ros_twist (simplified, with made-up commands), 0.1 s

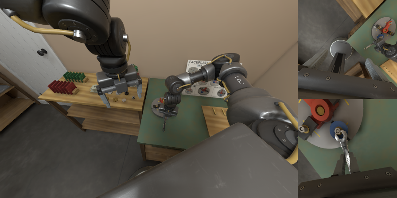R 402 -285 63, 2 2 -100, -63 -78 -3, 13. L 384 -45 389, 0 0 -100, 0 -100 0, 110. Base. Camera 121 -31 674, 60 -26 -76, -40 -92 0

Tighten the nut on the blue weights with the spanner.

right_twist: {linear: {x: 0.028, y: -0.007, z: 0.006}, angular: {x: 0.02, y: -0.02, z: 0.04}}
right_gripper: {position: 0.000}
left_twist: {linear: {x: 0.000, y: 0.000, z: 0.000}, angular: {x: 0.00, y: 0.00, z: 0.00}}
left_gripper: {position: 0.110}
cmd_vel: {linear: {x: 0.000, y: 0.000}, angular: {z: 0.00}}
